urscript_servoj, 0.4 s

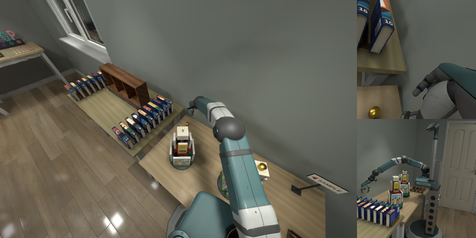R joints -44 63 59 21 0, 589 535 169, 0 0 -100, 72 70 0, 21, tips 16 21 124, 16 70 125, 6 43 74. Torso joints 646. Base. Head 37 50. Camera 1 220 873, 51 39 -77, 60 -80 0
servoj([-0.7702, 1.0928, 1.0342, 0.3724, -0.0026])
rq_move(200)
set_thumb([0.016, 0.021, 0.124])
set_index([0.016, 0.070, 0.125])
set_middle([0.006, 0.043, 0.074])
set_torso([0.646])
set_base([0.000, 0.000, 0.0000])
set_head([0.6493, 0.8782])

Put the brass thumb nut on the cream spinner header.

servoj([-0.7727, 1.2833, 0.9391, 0.2717, -0.0002])
rq_move(193)
set_thumb([0.015, 0.020, 0.124])
set_index([0.015, 0.073, 0.126])
set_middle([0.006, 0.044, 0.074])
set_base([0.000, 0.000, 0.0006])
set_head([0.6468, 0.8782])
